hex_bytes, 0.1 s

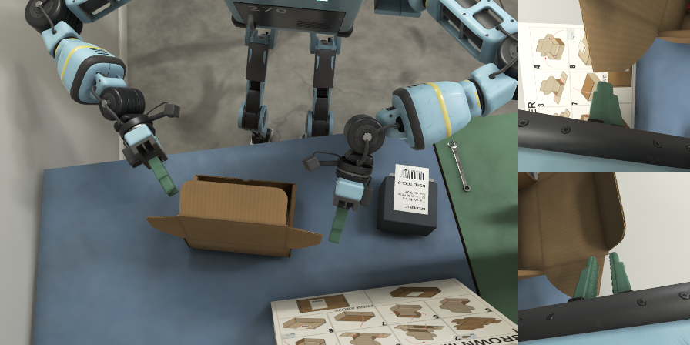R -198 866 337, 51 12 -85, 0 -99 -14, 18. L 127 914 251, -24 57 -79, 16 82 55, 0. Base. Camera 1098, -2 92 39, 100 3 0

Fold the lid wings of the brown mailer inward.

7897B07D08E872A847DCF800800800800800800FF5800800800
